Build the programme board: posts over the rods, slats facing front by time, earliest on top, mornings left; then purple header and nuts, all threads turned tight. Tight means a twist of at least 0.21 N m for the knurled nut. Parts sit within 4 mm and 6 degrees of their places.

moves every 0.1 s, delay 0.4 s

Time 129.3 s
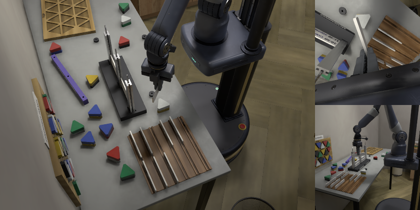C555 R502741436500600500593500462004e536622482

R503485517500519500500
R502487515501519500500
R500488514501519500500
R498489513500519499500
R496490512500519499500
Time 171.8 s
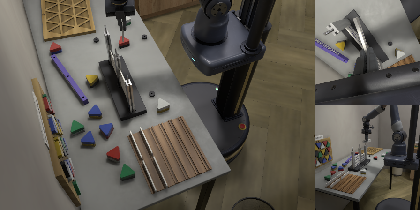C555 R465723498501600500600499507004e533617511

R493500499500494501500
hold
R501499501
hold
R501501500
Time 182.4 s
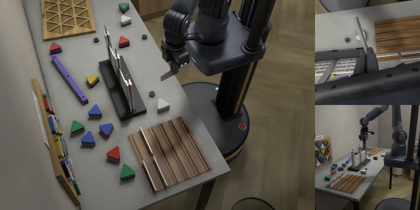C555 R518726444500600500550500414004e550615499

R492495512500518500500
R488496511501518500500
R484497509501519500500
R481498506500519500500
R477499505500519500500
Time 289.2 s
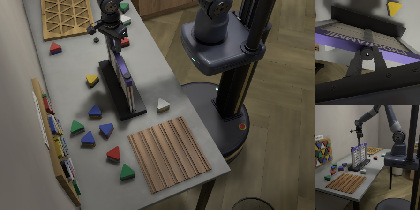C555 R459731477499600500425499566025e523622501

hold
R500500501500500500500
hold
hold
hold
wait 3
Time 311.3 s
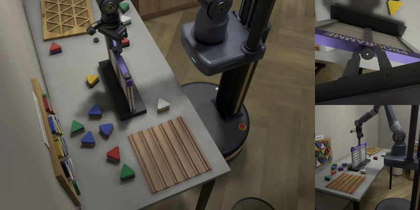C555 R459732477500600500416500553036e522622501

R500500501500444500500
R500500500500446500500
R501499500499445500500
R501499501499445500500
R500499501500445500500
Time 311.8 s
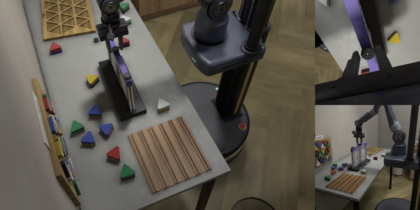C555 R459732477500600500410500456036e522622501

R500500501500446501500
R501500501500445501500
R501499501500445500500
R500499500500445500500
R500500500499445500500
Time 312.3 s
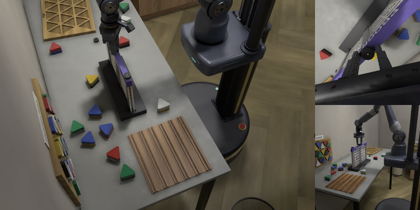C555 R459732477500600500491500400036e522622501

R501500501500444500500
R501499501500444500500
R501499501500445500500
R500500501499445500500
R500500501499445501500
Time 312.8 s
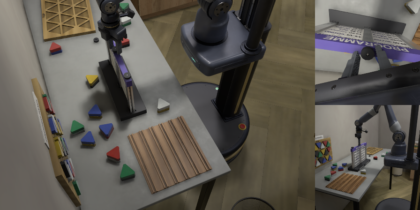C555 R459732477500600500581500441036e522622501

R500499501500445501500
R501499501500445501500
R501500500500445500500
R500500500500445500500
R500499500500446500500
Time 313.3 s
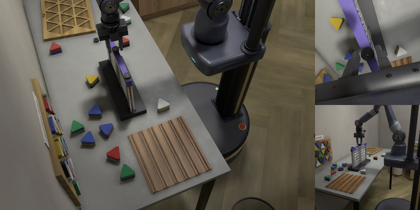C555 R459732477500600500592501539036e522622501

R501499501499457500500
R501499501499471500463
R500500501500495501500
R500500501500518500500
R501500501500536500500
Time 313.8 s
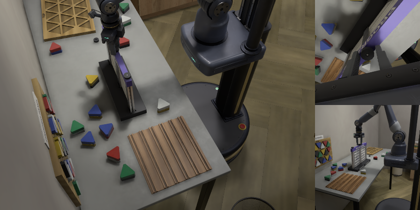C555 R459732477500600500517500599036e522622501

R501500501500548500500
R501500501500554500500
R501500501500554499500
R501500501500554499500
R501500501500555499500
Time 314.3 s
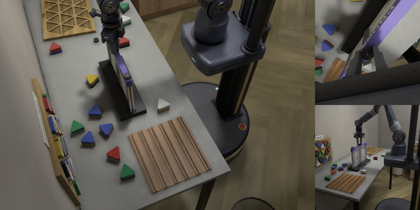C555 R459732477499600500537501593027e522622501

R501500501500555499500
R501499501500554499500
R501499501500555499500
R501499501500554499500
R501499501500555499500
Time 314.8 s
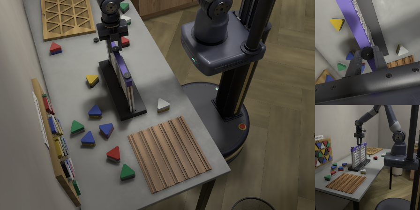C555 R459732477499600500599501517027e522622501

R501499501500554499500
R501499501499554499500
R500499501499554499500
R500499501499555499500
R500499501499554499500
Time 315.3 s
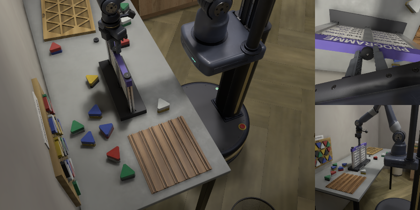C555 R459732477499600500566501425027e523622501

R500499501499554499500
R500499501499554500500
R500499501500555500500
R500499501500555500500
R500499501500555500500
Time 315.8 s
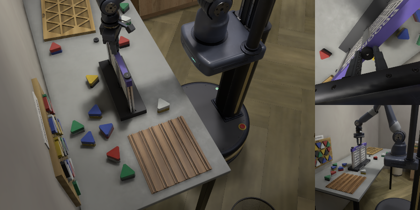C555 R459732477500600500471500404027e522622501

R500500501500493500500
hold
hold
hold
hold
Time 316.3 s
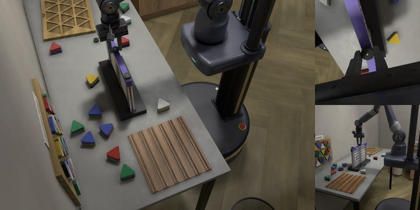C555 R459732477500600500407500463027e522622501

R501500501500502500500
R501500501500505500500
R501500500500505500500
hold
hold
R501499501500501500513
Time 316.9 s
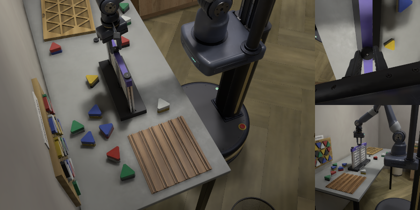C555 R459732477500600500419500442027e522622501

hold
hold
R500500500
hold
hold
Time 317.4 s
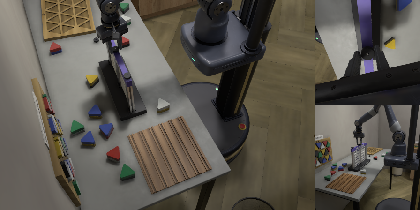C555 R459732477500600500417500444035e522622501

R500497501
R500488501
R499478502
R492472509500496500500
R483470517500491500500
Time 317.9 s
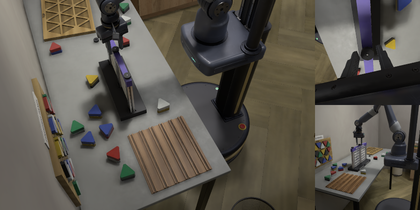C555 R459732477500600500417500445040e522622501

R473477527500487500500
R467488534500484500500
R465499539500481500500
R469507540500481500500
R472514541500481500500
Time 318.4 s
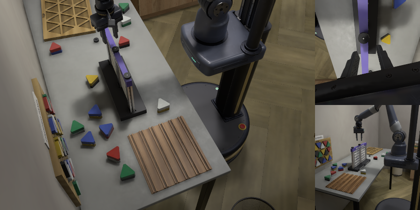C555 R454719482500600500422500437040e525620504

R473519542500481501500
R476525541500481501500
R480528538500482501500
R483533537500481500500
R485537535500481500500
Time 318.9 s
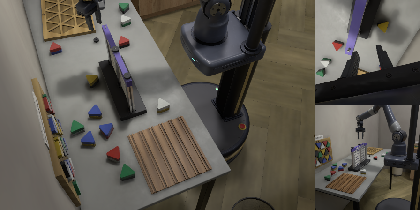C555 R437722504500600500448500415040e514625510

R487539533500482501500
R489541532500482501500
R490542532500481501500
R489541532501481501500
R489541532501481501500
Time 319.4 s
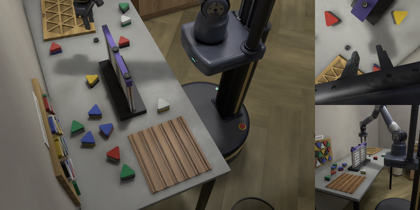C555 R427740524501600499480500402040e499636519

R490541531500482501500
R490541531500482500500
R490540530500483500500
R493534522500488501500
R497525512500493501500
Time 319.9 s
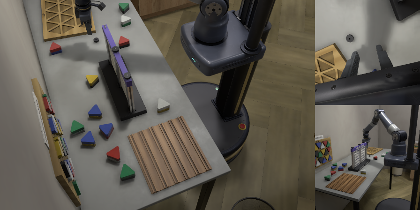C555 R420763541500600500516500401040e487651528

R499513504
hold
hold
hold
hold
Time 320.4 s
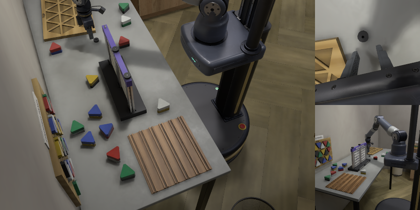C555 R417781553500600499538499407040e479667537

hold
hold
R501498499
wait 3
R508504504
R514509508
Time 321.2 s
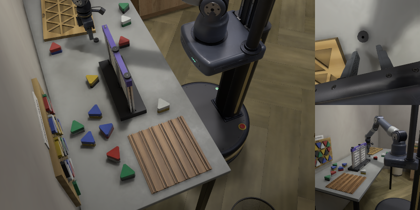C555 R416781553500600500538500407040e479668537

R514516508
R511521506
R506522504501500500500
R502517502
R501510500
hold
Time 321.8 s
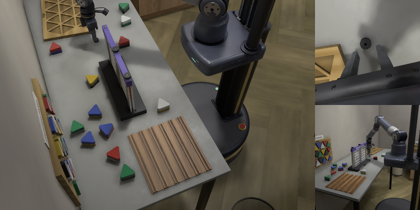C555 R420785555500600500538500407040e479668538

hold
R501498499500500500460
hold
R500499500
hold
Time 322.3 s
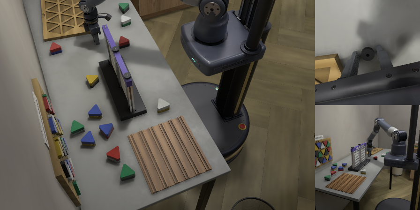C555 R422793556500600500538500407040e477673540

hold
hold
hold
hold
R501500500
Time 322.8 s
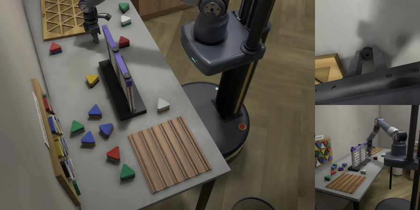C555 R422793556500600500538500407025e477673539

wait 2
R502489500
R502475499500499500500
R504460493500497501500
R507453485500494500500
R509449477500491500500
R511451473500489500500
R511451471500487500500
R510452472499486499500
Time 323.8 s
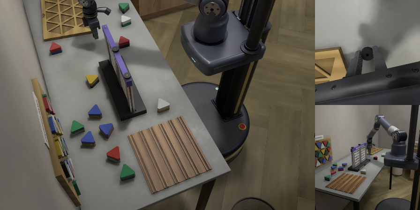C555 R423781554499600501541501409025e480666538

R509451473499486499500
R509451473500486500500
R509452473500486500500
R509452472500486500500
R511455471500485499500
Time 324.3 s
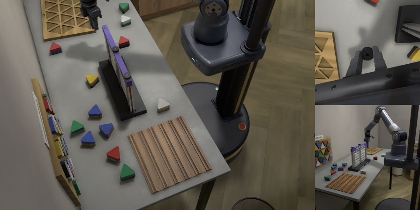C555 R428754539500600500560500420025e492645529

R514459468500484499500
R520468462499483500500
R525479460499483500500
R524490466500486500500
R519497475500491500500
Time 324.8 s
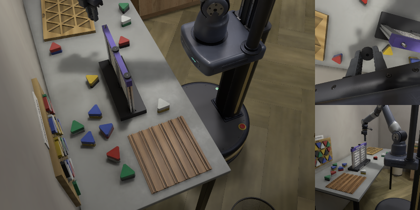C555 R433729524500600501580501440025e505631520

R510500488499496500500
R503500497
hold
hold
hold
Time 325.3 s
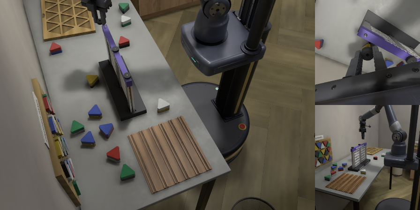C555 R443721506499600501592501461025e517623512

hold
hold
R500500501
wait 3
R503501507
R506504513
R507507515500499500500
R506510513
R503512508
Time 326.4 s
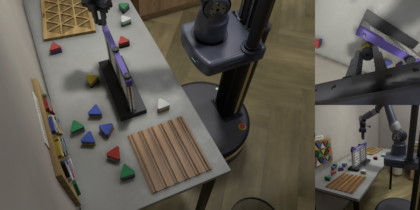C555 R443722506500600500592500461025e518623512

R502512504
R501508501
hold
hold
hold
